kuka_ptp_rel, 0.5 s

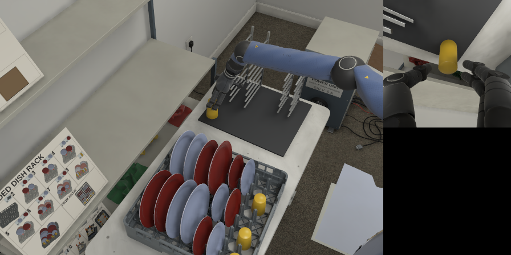R joints 88 6 -113 37 -51 21 -9, 1124 -13 857, 24 28 -93, -77 63 -1, 69, tips 0 -46 177, 15 45 178, -15 45 178. Torso joints 720. Base. Camera -47 712 2219, 59 -30 -75, -47 -88 -1

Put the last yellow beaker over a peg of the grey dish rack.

PTP_REL {A1 -0.80, A2 -0.22, A3 -0.05, A4 -0.55, A5 0.53, A6 -0.19, A7 -0.22}
GRIP(50.9)
SET_thumb({thumb_x 0.0, thumb_y 7.5, thumb_z 0.1})
SET_index({index_x 0.0, index_y -7.2, index_z 0.1})
SET_middle({middle_x 0.0, middle_y -7.2, middle_z 0.1})
